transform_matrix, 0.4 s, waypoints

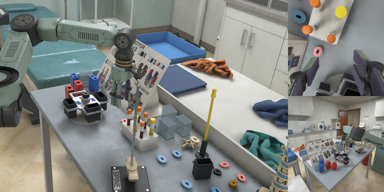R 674 100 147, 0 0 -100, -91 -42 0, 56. Base. Camera 164 -917 788, 45 75 -48, 88 -47 8
matrix: 0.416 -0.909 0.003 0.674 -0.910 -0.416 0.004 0.100 -0.002 -0.005 -1.000 0.147; gripper: 0.056
base: 0.000 0.000 0.000

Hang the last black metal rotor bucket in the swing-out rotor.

matrix: 0.679 -0.735 0.004 0.716 -0.735 -0.679 0.003 -0.050 0.000 -0.005 -1.000 0.150
